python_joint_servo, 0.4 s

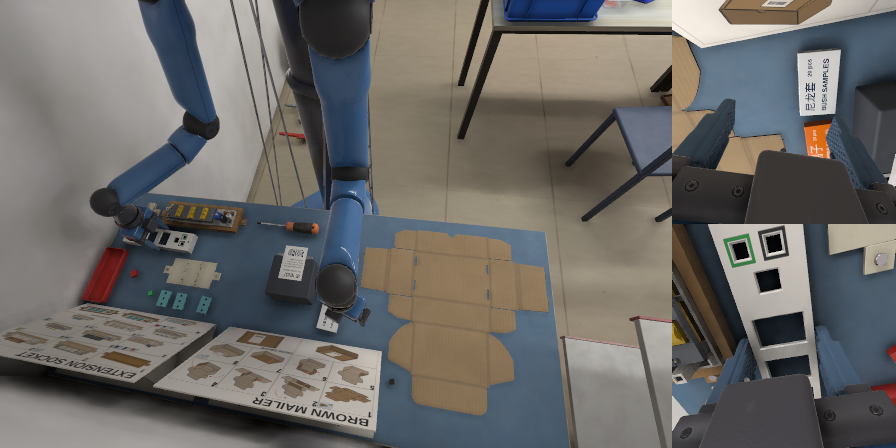R joints 10 5 91 0 -96 -119, 464 -284 25, 0 0 -100, 95 32 0, 61. L joints 25 -1 113 0 -112 -25, 388 360 107, 0 0 -100, 0 -100 0, 94. Torso joints 744. Base. Camera 504 496 921, -34 -30 -89, -50 86 -10
right.servo_j([0.178, 0.092, 1.589, 0.001, -1.680, -2.079])
right.gripper.move(0.061)
left.servo_j([0.438, -0.015, 1.972, 0.000, -1.957, -0.438])
left.gripper.move(0.094)
torso.move(0.744)
base.move(0.000, 0.000, 0.000)

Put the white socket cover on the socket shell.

right.servo_j([0.179, 0.089, 1.604, 0.001, -1.692, -2.080])
right.gripper.move(0.053)
